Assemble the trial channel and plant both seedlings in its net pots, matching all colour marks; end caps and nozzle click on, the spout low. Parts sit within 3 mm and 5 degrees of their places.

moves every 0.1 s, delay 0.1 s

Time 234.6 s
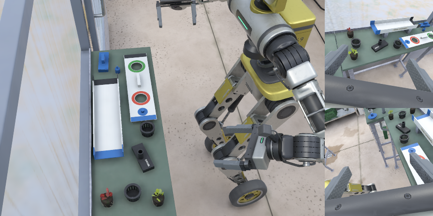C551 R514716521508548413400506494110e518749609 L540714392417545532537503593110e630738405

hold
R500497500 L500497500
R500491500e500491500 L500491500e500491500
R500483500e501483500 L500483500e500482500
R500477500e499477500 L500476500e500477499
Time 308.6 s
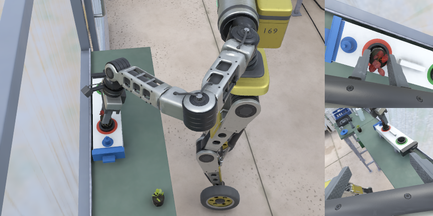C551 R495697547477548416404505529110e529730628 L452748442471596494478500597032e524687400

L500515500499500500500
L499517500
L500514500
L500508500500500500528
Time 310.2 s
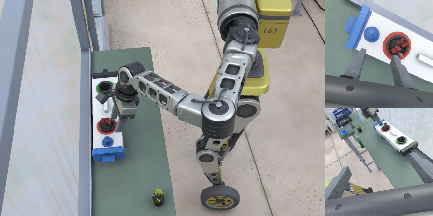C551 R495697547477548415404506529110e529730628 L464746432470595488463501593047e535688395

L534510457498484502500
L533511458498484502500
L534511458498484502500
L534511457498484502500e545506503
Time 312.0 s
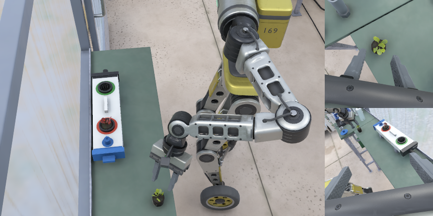C551 R495697547477548416404505529110e529730628 L500758386477591465417500556047e583693395

hold
hold
L499505499
L498510496
L496517493500499501500
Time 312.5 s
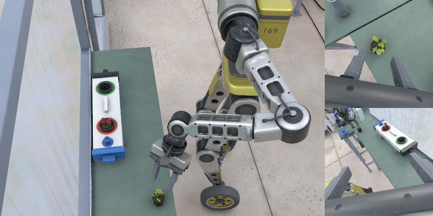C551 R495697547477548416404505529110e529730628 L500759386477591465417500556047e582693395

L495523491e491504498
L494523491
L495519492
L497513495
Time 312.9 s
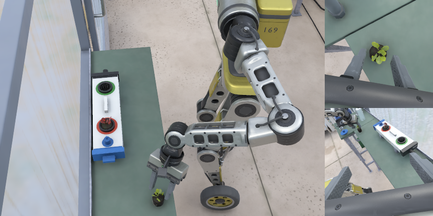C551 R495697547477548416404505529110e530730628 L498768382476591465417500555047e578693394

L498507497
L499503499
hold
hold
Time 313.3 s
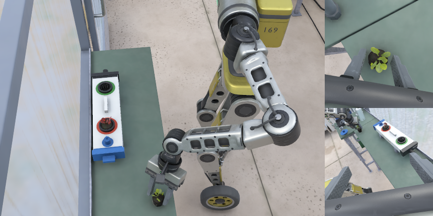C551 R495697547477548416404505529110e530730628 L497772381476591465417500555047e575693393

L500500500500500500484
hold
L500501500
hold
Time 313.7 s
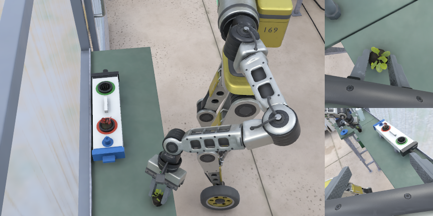C551 R495697547477548416404505529110e530730628 L497772381476591465417500555034e575693393

hold
hold
L500494500
L499486503500501500500
L495480512500504500500
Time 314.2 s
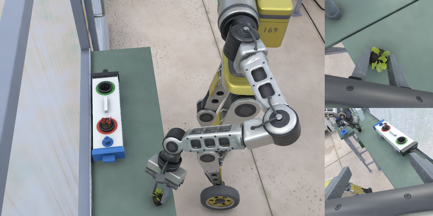C551 R495697547477548416404506529110e530730628 L497770381476591465417500555032e576693393

L490478521500507500500
L485480531500510500500
L482483537499512500500
L481486540500513500500e483501496
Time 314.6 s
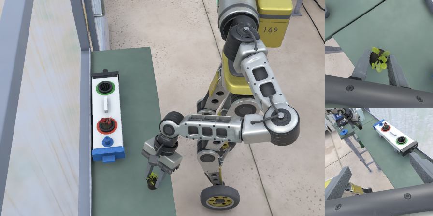C551 R495697547477548416404505529110e530730628 L492761392472591468424500565032e575692393

L481488541500513500500e478502497
L481489542500513500500
L481488542500513500500
L481489541500513500500
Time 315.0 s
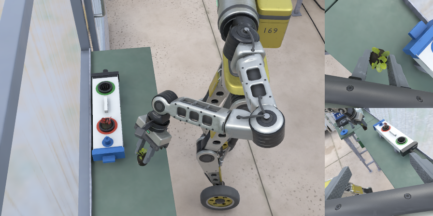C551 R495697547477548416404505529110e529730628 L483755411466590474439500579032e566692392

L480490541501513500500
L481490542501513500500
L481490542500514500500
L480491542500514500500
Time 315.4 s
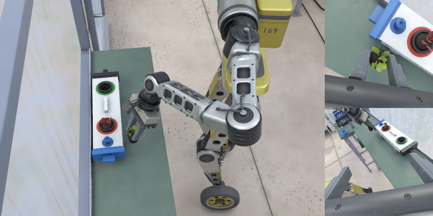C551 R495697547477548416404505529110e529730628 L475751429462591482456500590032e551690392

L479492541500513500500
L479493541500513500500
L479494541500513500500e462491514
L480494542501513500500e462490518
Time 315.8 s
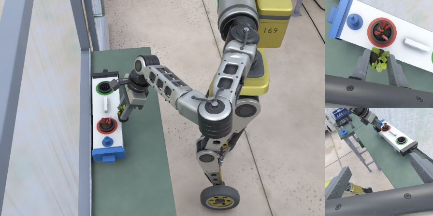C551 R495697547477548416404505529110e529730628 L466747448459591489476500597032e533688396

L479493542501513501500
L479495541500513501500
L479495541500513500500
L479496542500514500500
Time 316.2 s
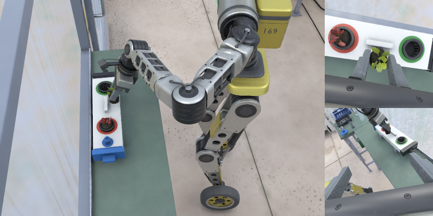C551 R495697547477548416405506529110e529730628 L456745466458591498496500600032e517684404

L479498541500513500500
L482502535501511500500e476497524
L486506527501509500500
L492509515500505501500
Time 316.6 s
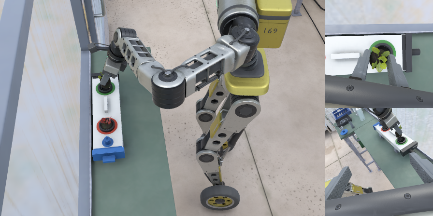C551 R495697547477548416404506529110e529730628 L448745483458591506514500599032e504683415

L498510505500502501500
L500506500
L500502499
hold
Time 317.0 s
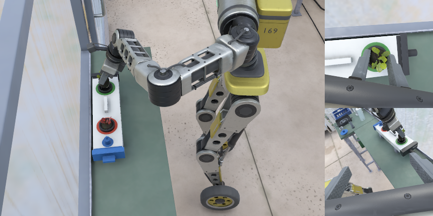C551 R495697547477548416404505529110e529730628 L447748486458590507518500598032e501685418

hold
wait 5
L500501499500500499500
L501504499
L501507500
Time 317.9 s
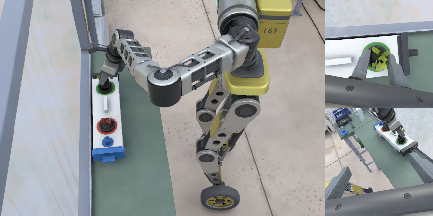C551 R495697547477548416404505529110e529730628 L447748486459591507517500598032e502685418

L500509500
L500512500
L500514500
L500511500
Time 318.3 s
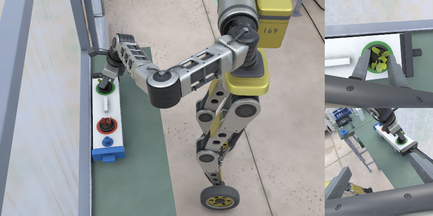C551 R495697547477548416404505529110e529730628 L447753485459591507517500598032e501687419

L500507500500500500528
hold
L500501501
hold
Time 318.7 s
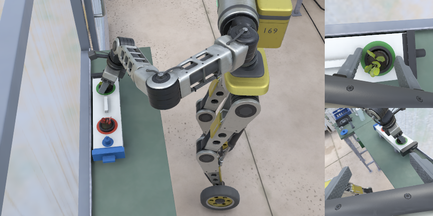C551 R495697547477548416404505529110e529730628 L447756485459591507517500598060e501688419

L501499500
L504493499
L506484499
L509470498
